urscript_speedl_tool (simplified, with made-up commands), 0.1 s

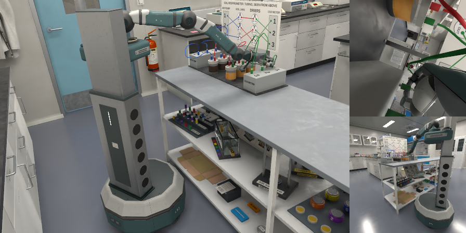R 553 517 1639, 80 38 -47, 54 -11 83, 2, tips 16 35 106, 19 57 108, 7 46 62. Base. Camera 1437, -4 44 90, 100 8 0

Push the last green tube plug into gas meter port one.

speedl(in_tool([0.018, -0.003, 0.006, 0.10, 0.38, 0.05]), a=5)
rq_move(253)
set_thumb([0.005, 0.017, -0.011])
set_index([0.005, -0.015, -0.011])
set_middle([0.000, 0.000, 0.000])
set_base([0.000, 0.000, 0.00])
